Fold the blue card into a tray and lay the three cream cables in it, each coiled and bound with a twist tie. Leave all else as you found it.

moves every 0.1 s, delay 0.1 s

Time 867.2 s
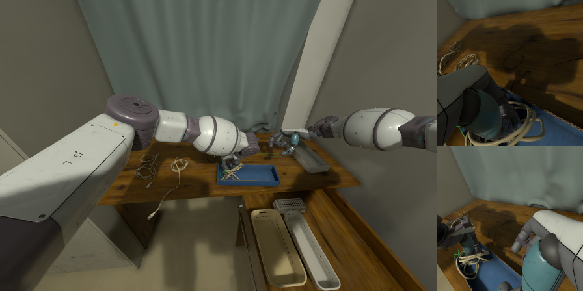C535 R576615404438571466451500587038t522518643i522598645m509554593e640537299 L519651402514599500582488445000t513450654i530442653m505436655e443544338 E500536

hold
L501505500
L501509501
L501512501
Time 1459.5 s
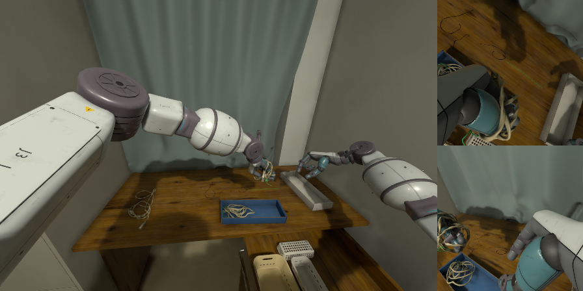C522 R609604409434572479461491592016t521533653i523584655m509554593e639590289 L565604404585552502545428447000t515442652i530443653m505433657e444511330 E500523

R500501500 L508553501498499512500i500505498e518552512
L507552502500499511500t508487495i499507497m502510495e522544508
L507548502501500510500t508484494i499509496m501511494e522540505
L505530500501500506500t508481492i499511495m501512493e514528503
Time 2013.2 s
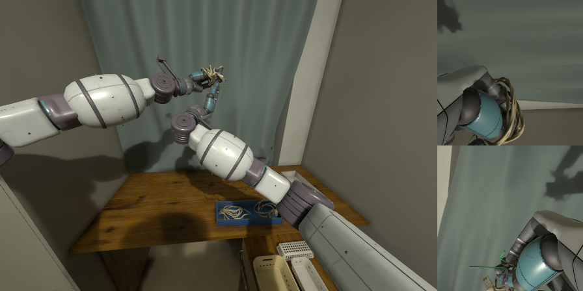C522 R497503418541416537503542591003t522541653i524575655m509554593e561582331 L499490426594466508496468405000t517441650i530441653m505434655e376526311 E500523

Ri501495500
Rt500504500i501495500
Ri500495500
Rt499503501i500495500
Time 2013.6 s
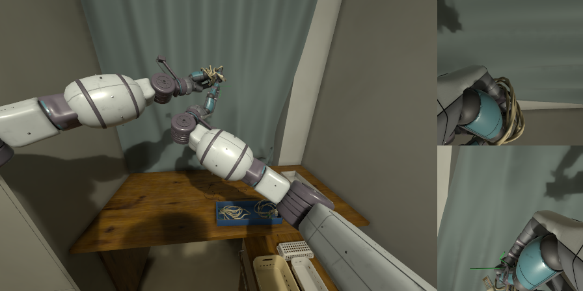C522 R497503418541416537503542591000t522545653i525570655m509554593e561582331 L499490426594466508496468405000t517441650i530441653m505434655e376526311 E500523

Rt500504500i501495499
Rt500505500i501494499
Rt500506500
Rt500506500
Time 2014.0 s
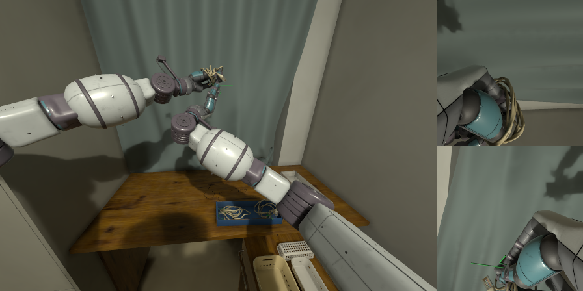C522 R497503418541416537503542591000t522548654i525566655m509554593e561582331 L499490426594466508496468405000t517441650i530441653m505434655e376526311 E500523

Rt500504499i500498500
Rt501514495i502487496m500500498
Rt502525490i504476490m500499496
Rt504533486i506469485
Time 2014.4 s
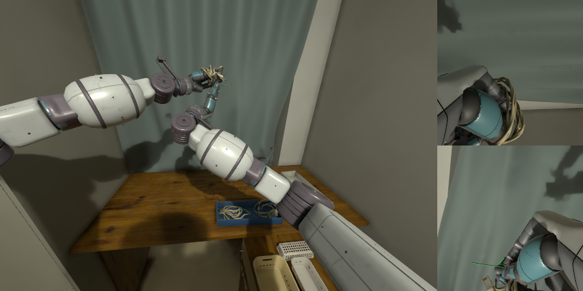C522 R497503418541416537503542591000t521550654i525565655m509554592e561582331 L499490426594466508496468405000t517441650i530441653m505434655e376526311 E500523

Rm500500496
Rm500500496
Rt504531486m500500496
Rm500500496
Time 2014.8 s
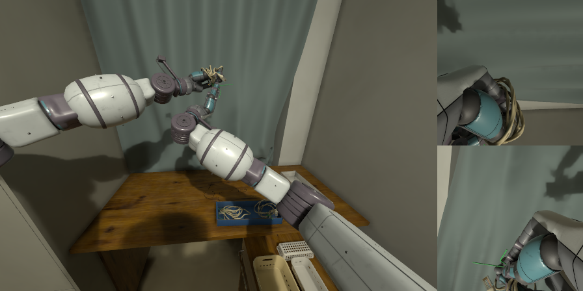C522 R497503418541416537503542591000t521552654i525565655m509554588e561582331 L499490426594466508496468405000t517441650i530441653m505434655e376526311 E500523

Rm500500496
Rm500500496
Rm500500497
Rm500501497
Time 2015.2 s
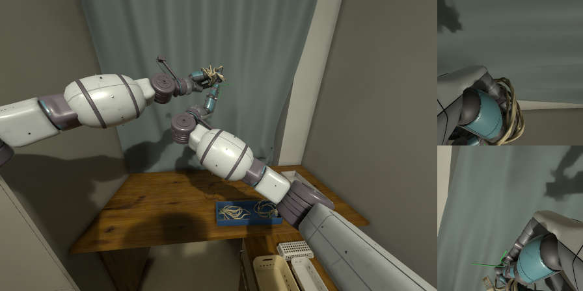C522 R497503418541416537503542591000t520552653i525565655m509554582e561582331 L499490426594466508496468405000t517441650i530441653m505434655e376526311 E500523

hold
Rm500502498
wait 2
R503506501507504491500e513498499 L502503498501499500500
R506511501513508482500e524498498 L504506497501498499500
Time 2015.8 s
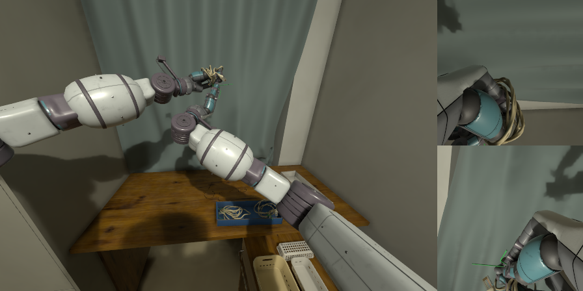C522 R497503418541416537503542591000t520552653i525565655m509556578e561582331 L499490426594466508496468405000t517441650i530441653m505434655e376526311 E500523

R510516502516511477500e529498497 L505509497501497499500
R511515502516511476500e528496497 L506509497501497499500
R510513501515511476500e528493497 L506507496501497499500
R509513500513511476500e527491497 L505508495500497499500
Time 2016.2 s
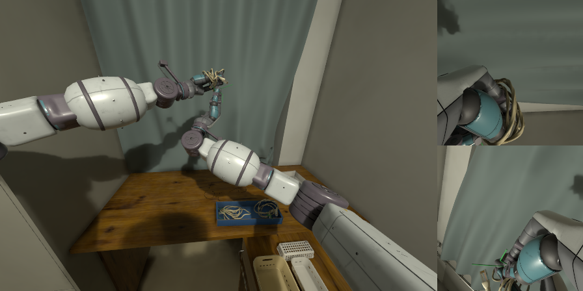C522 R499508418517403514525518595000t520552653i525565655m509556578e571581330 L501493424593464511499470405000t517441650i530441653m505434655e376523310 E500523

R509512499512512475500e528490497 L504508495501498499500
R510511499512513475500e528488496 L504507496501498499500
R511512499511514476500e527488496 L505511497501497500500
R511511499511515477500e525487495 L506507496501497499500
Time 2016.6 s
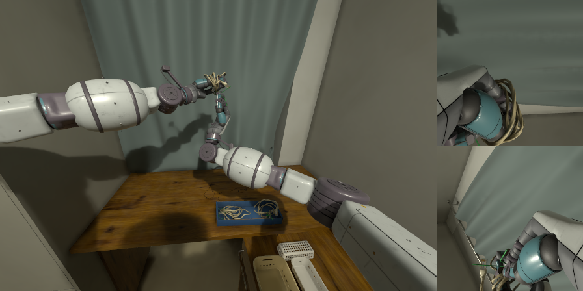C522 R502513417483402496543489590000t520552653i525565655m509556578e583577329 L503497423592462514502471404000t517441650i530441653m505434655e376519309 E500523

R511510498511517479500e522488495 L506508495501497499500
R510511497511519481500 L506510495501497499500e504487498
R510510496511521483500 L505510495501497499500e506486499
R511509496512523485500 L505510495501497499500e506489500
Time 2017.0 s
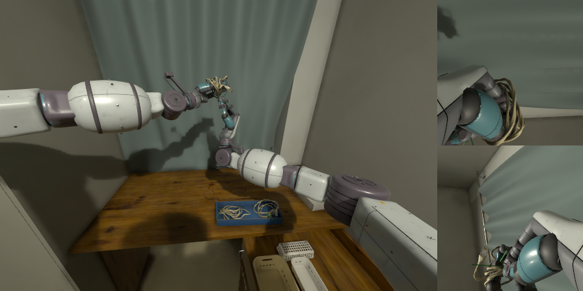C522 R504517415452413490555461574000t520552653i525565655m509556578e591572327 L505501421590461517506472404000t516441650i530441653m504434655e377514308 E500523

R511509496513524488500 L506509495501496499500
R510511495514524490500 L507512495501496499500
R509510495515523491500 L507510495501496499500
R510509495516523493500e501497500 L506511496501497499500
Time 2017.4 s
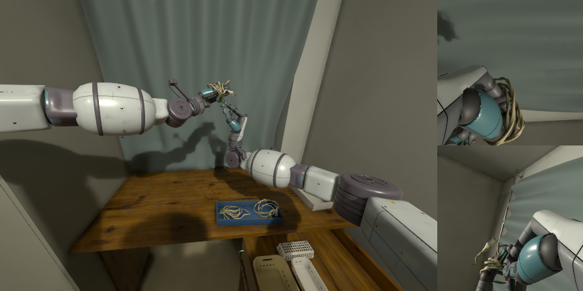C522 R508522414434425496566439544000t520552653i525565655m509556578e596571326 L507505419589459521511474404000t516441650i530441653m504434655e380510308 E500523

R510509495517524494500e500497500 L506510495502497498500
R509510495517524494500e501498500 L505512495502496498500
R509510495517524494500e502499499 L506512495501496499500
R510509494518523494500e503498499 L507511495501497499500
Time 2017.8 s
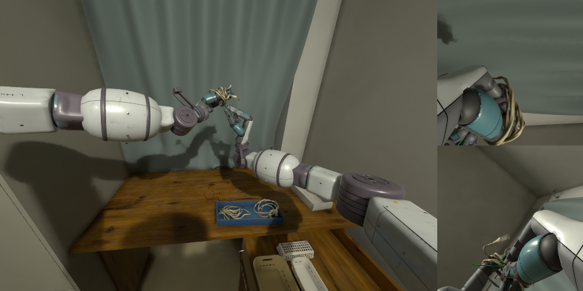C522 R511527412426433504568426504000t520552653i525565655m509556578e597570326 L510510417586456525515476404000t516441650i530441653m504434655e382509310 E500523

R510509494518523495500e504497499 L507509494502497499500
R508511494517523495500e506498498 L506512495501496499500
R507511494518523496500e507498497 L505511496501496498500
R507508494517522496500e508496497 L506509495501497498500
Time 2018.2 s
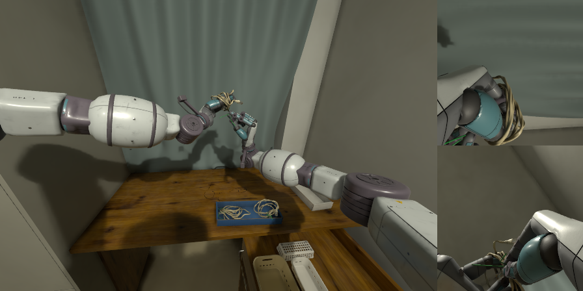C522 R515531410424436514556425463000t520552653i525565655m509556578e599569325 L512514415584454529520477405000t516441650i530441653m504434655e385510312 E500523

R505507497511514497500 L504509497
R503501499 L502502499501499500500
L499499500
hold
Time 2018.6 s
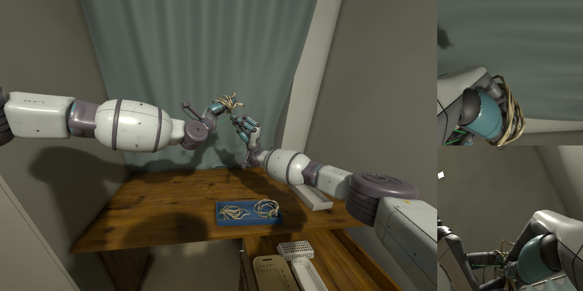C522 R517534409425437520543431441000t520552653i525565655m509556578e601568324 L514517414582452530523478405000t516441650i530441653m504434655e387511313 E500523

hold
hold
hold
R503505497507510499500 L503504498500499500500
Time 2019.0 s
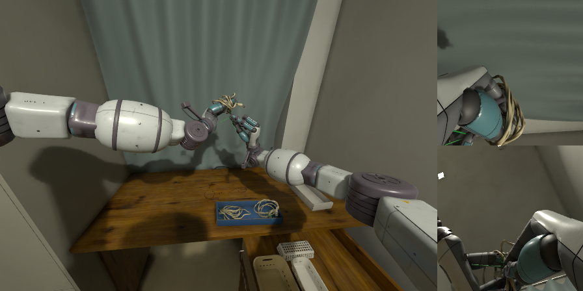C522 R517534409425437519543431441000t520552653i525565655m509556578e602568324 L513517414582452531523478405000t516441650i530441653m504434655e387511313 E500523

R506509495515519498500 L505509496501498499500
R508509494518524497500 L507510495501497498500
R507506495517525496500e518493492 L506506496
R505500494516525496500e523489489 L505500496499500499500
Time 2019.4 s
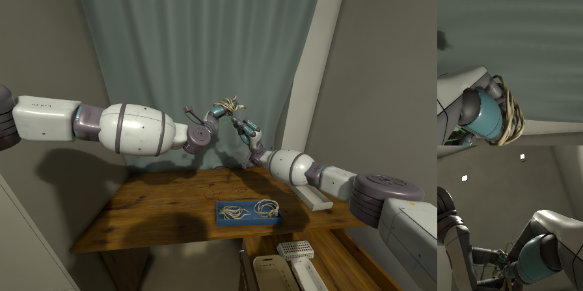C522 R519537408428435525526442423000t520552653i525565655m509556578e605569322 L515520413581451532525479405000t516441650i530441653m504434655e389512315 E500523

R503495492515526496500e527489487 L503496496498501498500
R501493492514527495500e530490484 L501492497498502498500
R501490493513527495500e531489482 L501490497498503499500
R501488493513527495500e529489482 L501489498497503499500
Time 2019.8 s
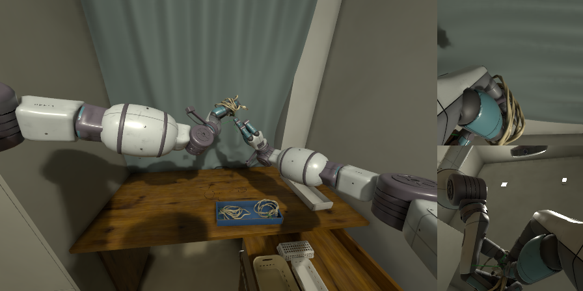C522 R520535406437432537491459409000t520552653i525565655m509556578e615565317 L516519412580449533524476406000t516441650i530441653m504434655e389512315 E500523

R500490493513527494500e528491481 L501491498496503498500
R501489494514526494500e527491481 L501488498497503498500
R501490494514526493500e525492481 L501489498497503499500
R500491494513526493500e524494481 L501491499497503499500
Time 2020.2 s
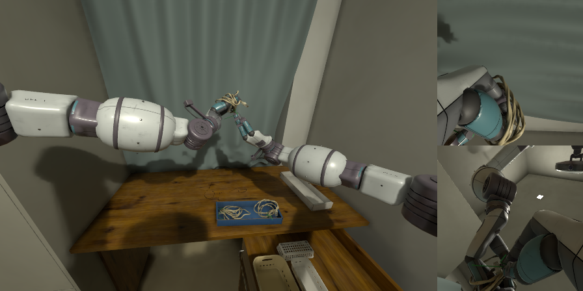C522 R521531404448428546454479414000t520552653i525565655m509556578e626561310 L517514411580449531519472406000t516441650i530441653m504434655e388510313 E500523

R499488494514526493500e522494481 L501488499497503498500
R499490494514526492500e520496482 L501491498497503498500
R500489495514526492500e519498482 L500489498497503499500
R500488495513526492500e517499483 L501488498497503499500
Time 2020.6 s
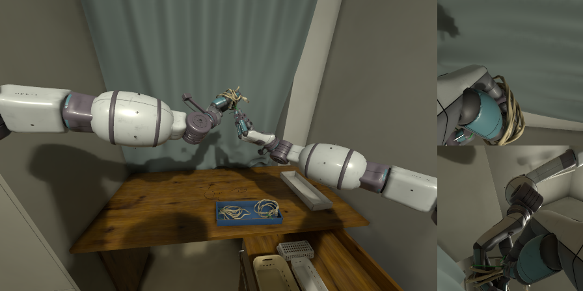C522 R521527402459423548424500435000t520552653i525565655m509556578e635560303 L518510410580448530514467407000t516441650i530441653m504434655e387508312 E500523

R500490495513526491500e515502484 L501489498497503498500
R501490496514526490500e513504485 L501490498497503498500
R500490496514525490500e510507488 L501490498497503499500
R500490496514525490500e508512490 L501491499497504499500
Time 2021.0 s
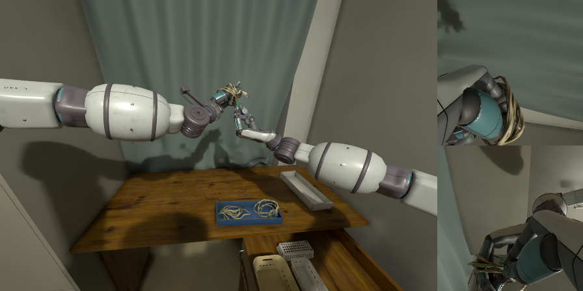C522 R521522400467418546407520469000t520552653i525565655m509556578e640561297 L518505409580447529509462408000t516441650i530441653m504434655e386506311 E500523

R500490496514525490500e505518491 L501490499497503499500
R501489497514525490500 L501489498497503498500
R501488497514524489500 L502487497498503498500
R501492497512522490500 L501494499497503499500e499494497
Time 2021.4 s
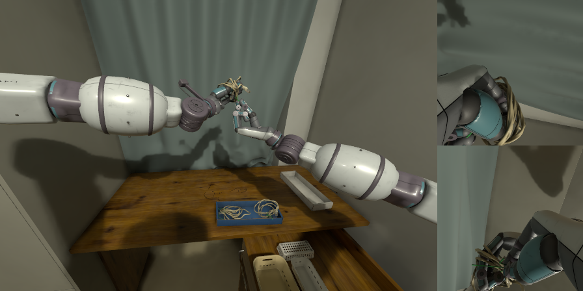C522 R522517399470413539407536509000t520552653i525565655m509556578e642568293 L519501408580447528504458409000t516441650i530441653m504434655e385504309 E500523

R500492498511520491500e484552500 L501492499498503499500e501490496
R500492499511519492500 L502491500498502500500e502488496
R501491499512519492500 L502491500498502500500e503488496
R502493500512519493500e473545501 L502493501498502501500e504488496
